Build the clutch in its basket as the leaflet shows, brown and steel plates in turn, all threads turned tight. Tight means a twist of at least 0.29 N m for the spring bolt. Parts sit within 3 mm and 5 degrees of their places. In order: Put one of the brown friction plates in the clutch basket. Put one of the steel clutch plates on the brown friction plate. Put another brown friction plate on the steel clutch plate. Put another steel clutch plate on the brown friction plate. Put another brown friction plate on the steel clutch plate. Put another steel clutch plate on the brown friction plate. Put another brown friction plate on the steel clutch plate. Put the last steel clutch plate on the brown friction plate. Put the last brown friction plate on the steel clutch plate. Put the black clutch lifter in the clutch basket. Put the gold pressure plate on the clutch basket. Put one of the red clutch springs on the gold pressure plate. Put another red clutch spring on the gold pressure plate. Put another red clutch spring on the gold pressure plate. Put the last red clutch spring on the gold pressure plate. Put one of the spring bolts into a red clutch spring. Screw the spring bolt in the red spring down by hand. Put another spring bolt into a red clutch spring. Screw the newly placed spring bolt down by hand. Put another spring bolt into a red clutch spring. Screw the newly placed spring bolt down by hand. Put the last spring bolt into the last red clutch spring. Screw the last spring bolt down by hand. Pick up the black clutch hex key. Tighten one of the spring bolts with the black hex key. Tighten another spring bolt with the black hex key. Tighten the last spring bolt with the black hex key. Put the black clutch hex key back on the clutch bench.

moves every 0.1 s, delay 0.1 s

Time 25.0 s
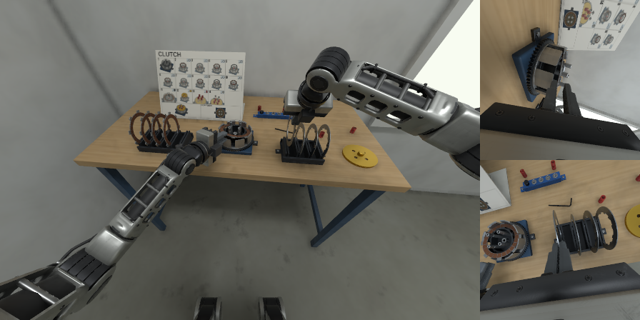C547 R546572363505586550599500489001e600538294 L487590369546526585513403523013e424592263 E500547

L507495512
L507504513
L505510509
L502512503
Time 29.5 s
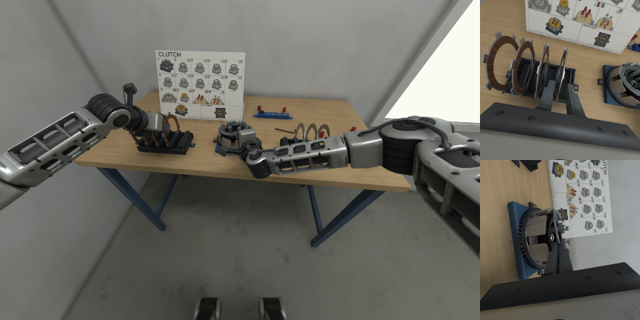C547 R499592373473526593493403525001e576544304 L432584372508570571599500489022e389556274 E500547

hold
hold
R499500501500500500511 L500500500500500500478
hold
L499500500
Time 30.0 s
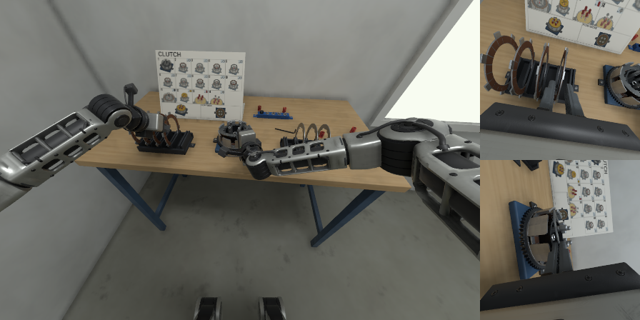C547 R499592374474526593493403525012e575545304 L432584372508571570599500489002e389556274 E500547

hold
R500500499 L500498500
R501499494e503496500 L500488500
R503497488e505495500 L500477500
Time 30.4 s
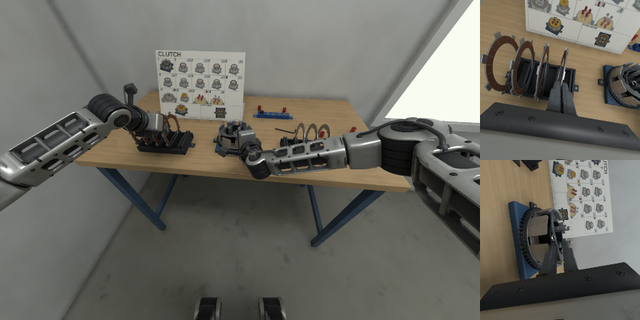C547 R499592373474526593493403525012e576544304 L432583372508571570599500489002e389556274 E500547

R505496483 L500471500
R505495479 L500473498
R504496486 L500483499
hold
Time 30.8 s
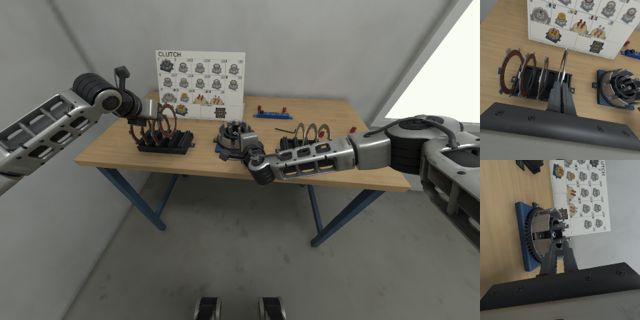C547 R501590368473526593493403525012e578543304 L432572372507571570599500489002e389553276 E500547

hold
hold
R506496487499501502510 L503494500500497491500
R512492475496502504500 L506489500500494482500
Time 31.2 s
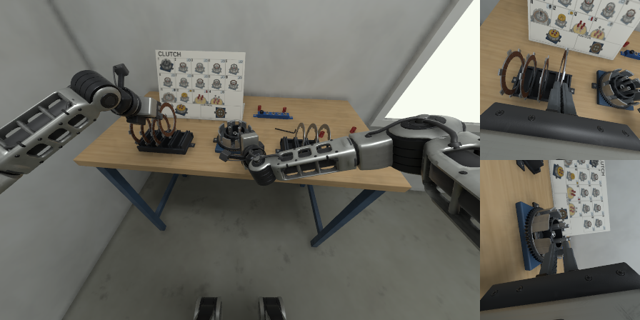C547 R501590367474526593493403525012e579543304 L432572372508571570599499489002e389553276 E500547

R519491475490506511500 L512489500500492477500e499502497
R523492482484510518500 L520492501500491474500
R526493490482512522500e527494488 L528498502500491473500
R528493495482514522500e526492488 L535502502500491473500
